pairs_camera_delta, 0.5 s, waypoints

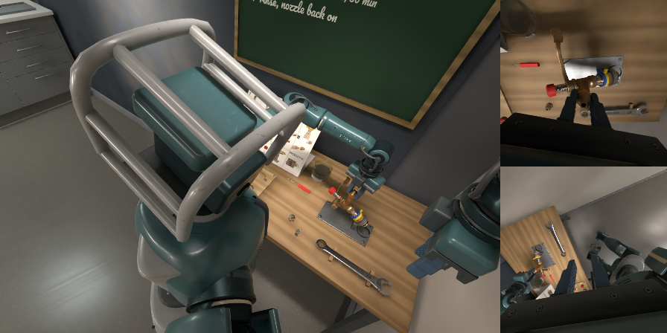R 265 146 361, -6 68 73, -70 49 -51, 28. L 382 99 862, -7 68 73, 60 62 -51, 23. Base. Camera 850, 7 -68 -73

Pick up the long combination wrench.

R: position x=+0 y=+0 z=+0 | L: position x=+1 y=-6 z=-7 rotation rx=-0.1 ry=+0.3 rz=+0.4 grip=+13 | base forward=+0 left=+0 turn_left=+0.0
